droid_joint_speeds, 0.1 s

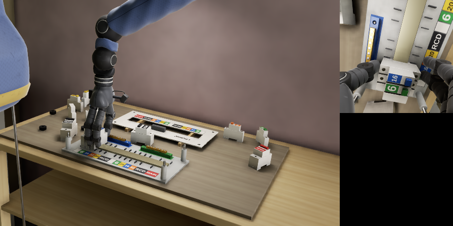R joints 94 32 -126 123 -58 -15 -9, 549 -139 63, -1 1 -100, -100 -9 1, 77, tips 0 -42 178, 15 59 178, -15 57 179. Torso joints 875. Base. Camera -533 -772 598, 89 32 -33, 37 -93 8

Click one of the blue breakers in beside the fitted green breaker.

[0.01, 0.00, -0.01, 0.01, 0.01, 0.00, 0.01, 0.50, 0.000, 0.000, 0.000, 0.000, -0.014, 0.000, 0.000, -0.010, 0.000, 0.000, 0.000, 0.000, 0.00]
